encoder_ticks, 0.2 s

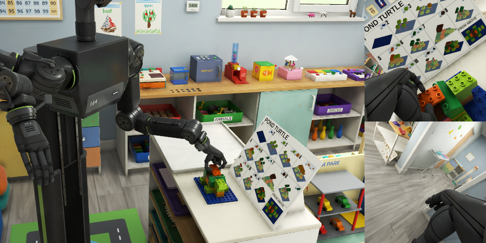R joints 55 139 -60 144 82 -44 47, 277 -442 420, -1 0 -100, 92 -39 -1, 81, tips 13 -10 103, 18 89 104, 3 90 105, -11 90 102, -24 88 86. L joints -13 12 4 111 -10 -66 51, 420 320 83, 11 -10 -99, -71 -71 -1, 16, tips 14 -19 91, 14 -58 93, 5 -38 53, -8 -36 47, -18 -35 43. Torso joints 837. Base. Camera 926 -1015 910, -41 82 -40, 88 47 5
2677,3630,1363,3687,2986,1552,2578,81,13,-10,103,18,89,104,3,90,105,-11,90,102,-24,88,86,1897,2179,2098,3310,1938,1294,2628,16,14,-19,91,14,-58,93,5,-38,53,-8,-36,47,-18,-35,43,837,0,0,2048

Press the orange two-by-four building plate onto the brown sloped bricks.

2677,3630,1363,3686,2986,1552,2578,81,13,-10,103,18,89,104,3,90,105,-11,90,102,-24,88,86,1897,2182,2098,3311,1945,1294,2624,1,14,-28,87,16,-46,87,5,-38,52,-9,-36,47,-18,-35,43,837,0,0,2048
